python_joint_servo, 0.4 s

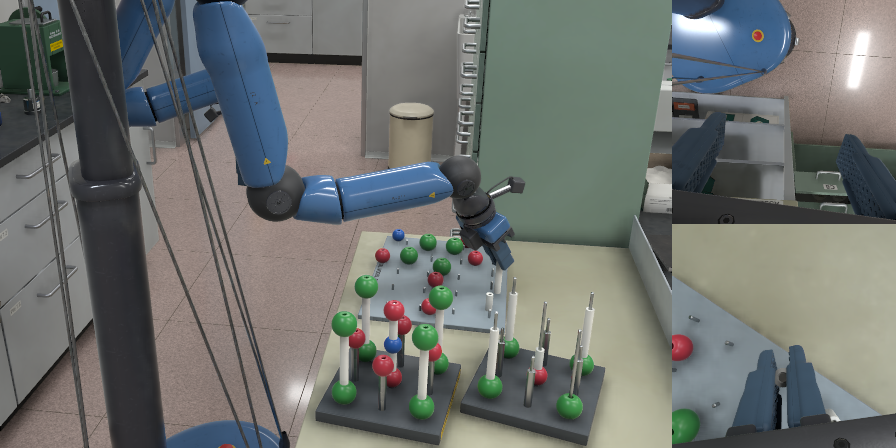R joints 7 5 92 11 -68 158, 583 -233 88, 52 12 -85, 24 -97 0, 12. L joints 0 -39 144 0 -105 -33, 196 216 148, 0 0 -100, 54 84 0, 94. Torso joints 785. Base. Camera -114 -1432 761, 27 87 -41, 96 -29 0
right.servo_j([0.117, 0.092, 1.612, 0.200, -1.179, 2.758])
right.gripper.move(0.012)
left.servo_j([0.005, -0.685, 2.516, 0.002, -1.830, -0.570])
left.gripper.move(0.094)
torso.move(0.785)
base.move(0.000, 0.000, 0.000)

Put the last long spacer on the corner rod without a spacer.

right.servo_j([0.239, 0.098, 1.735, 0.253, -1.332, 2.667])
right.gripper.move(0.009)
left.servo_j([0.001, -0.685, 2.517, 0.002, -1.831, -0.566])
